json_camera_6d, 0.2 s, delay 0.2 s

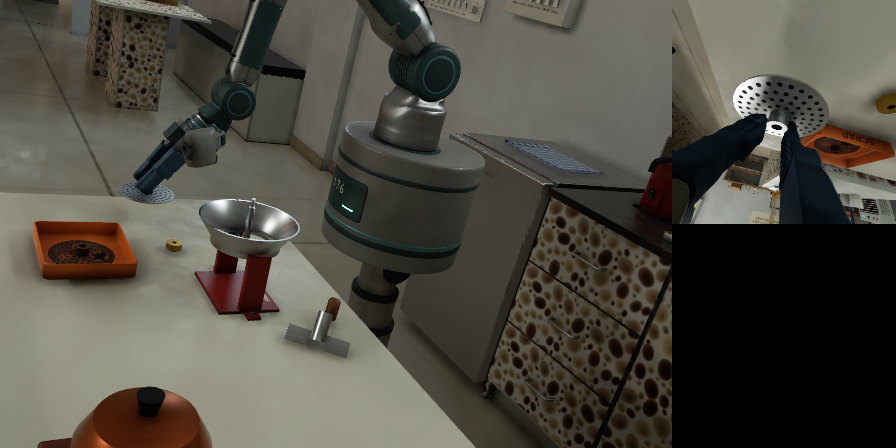R -381 -77 1377, -71 70 -2, 43 42 -80, 22. Camera 580, 22 -91 -35
{"arm": {"position": [-0.381, -0.077, 1.377], "rotation": [0.551, 0.577, 0.603, 0.435, 0.418, -0.798], "gripper": 0.022}}

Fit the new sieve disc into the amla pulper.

{"arm": {"position": [-0.299, -0.095, 1.294], "rotation": [0.482, 0.521, 0.704, 0.574, 0.420, -0.703], "gripper": 0.000}}
